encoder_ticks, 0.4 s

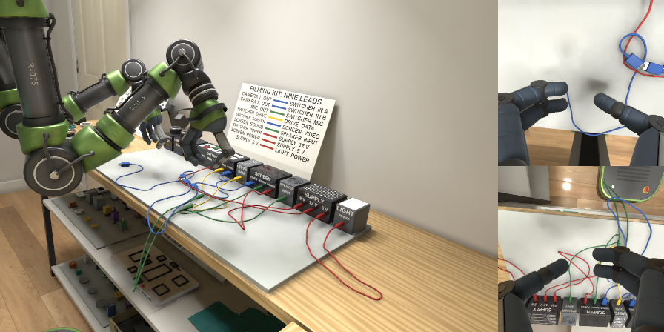R joints 16 -3 138 -38 -110 -137, 371 -371 177, 0 0 -100, -17 98 0, 28, tips 0 -23 130, 12 22 131, -12 22 131. L joints -22 5 116 29 -99 113, 478 31 108, 20 11 -97, -6 -99 -12, 30, tips 0 24 129, 12 -23 130, -12 -23 130. Torso joints 672. Base. Camera -102 -966 447, 68 66 -33, 71 -70 7
2231,2014,3613,1618,799,486,28,0,-23,130,12,22,131,-12,22,131,1800,2103,3363,2374,927,3339,30,0,24,129,12,-23,130,-12,-23,130,672,0,0,2048

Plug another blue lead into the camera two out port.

2232,2014,3613,1619,799,486,28,0,-23,130,12,22,131,-12,22,131,1740,2165,3243,2284,1089,3679,30,0,24,130,12,-23,130,-12,-23,130,672,0,0,2048
